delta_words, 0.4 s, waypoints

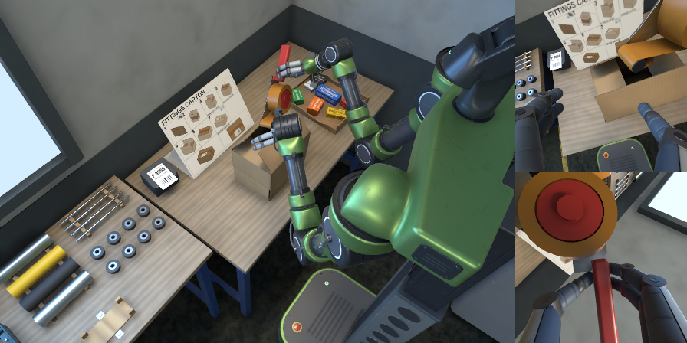R 96 928 1098, -91 41 10, -40 -75 -53, 16, tips 0 -17 145, 12 16 146, -12 15 146. L 50 1011 849, -45 81 37, 84 24 50, 107, tips 0 62 146, 12 -61 146, -12 -61 147. Base. Camera 1368, 0 82 58, 100 -1 0

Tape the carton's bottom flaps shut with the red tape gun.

R right 1 away 1 tipaway 0 close 15t500527487i500478490m500479491 L away 1 tipaway 0 open 1t500500500i500500500m500500500 B481546500
